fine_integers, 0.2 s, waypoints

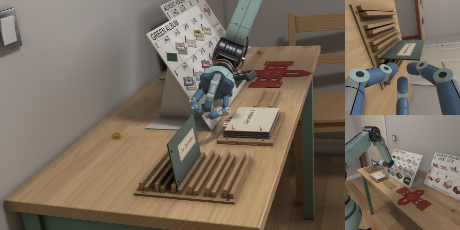R 451 435 99, -2 96 -29, 65 23 72, 16, tips 0 -17 146, 14 8 146, -14 8 146. Base. Camera 107 1459 503, 36 -86 -35, -93 -35 -11
45075,43530,9903,-7616,-20882,-15459,1634,0,-1657,14640,1401,794,14635,-1365,803,14647,0,0,0

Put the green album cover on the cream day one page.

45488,46156,9535,-6470,-21198,-16296,1675,0,-1665,14640,1423,818,14648,-1392,825,14661,-1,-1,0
